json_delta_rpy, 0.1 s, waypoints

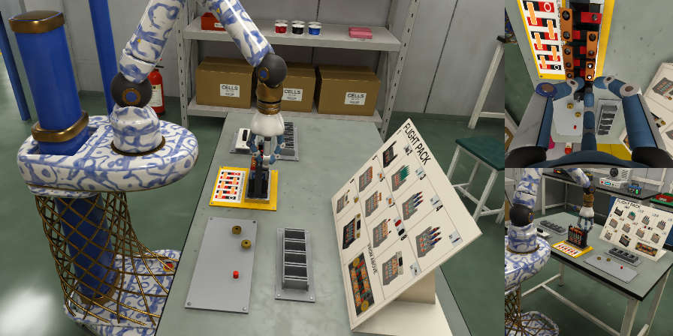R 444 -103 120, 0 0 -100, 89 -46 0, 19, tips 0 -17 147, 15 8 147, -15 9 147. Base. Camera 439 -1007 658, -3 85 -53, 100 6 4

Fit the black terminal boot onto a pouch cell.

{"arm": {"position": {"x": 0.1, "y": 0.0, "z": 17.8}, "rotation": {"roll": 0.0, "pitch": 0.0, "yaw": 0.4}, "grip": 0.10, "thumb": {"thumb_x": 0.0, "thumb_y": 3.0, "thumb_z": 0.0}, "index": {"index_x": -3.0, "index_y": -1.0, "index_z": 0.0}, "middle": {"middle_x": 3.1, "middle_y": -2.1, "middle_z": 0.2}}, "base": {"forward": 0.0, "left": 0.1, "turn_left": 0.0}}
